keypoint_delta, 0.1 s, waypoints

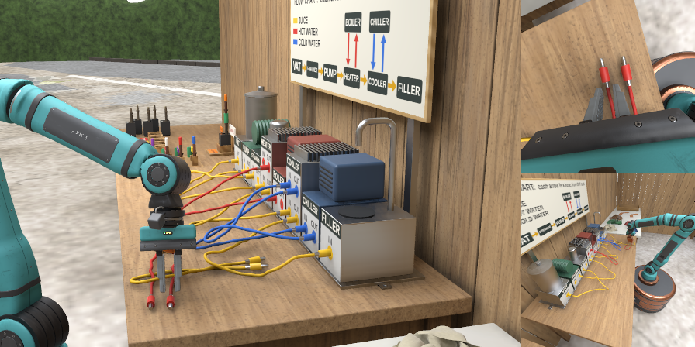R -188 508 1107, 3 95 -30, -99 -1 -13, 18. Base. Camera 536, 0 24 97, 100 1 0

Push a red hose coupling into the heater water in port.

R501512496500500499500500500 B500500500
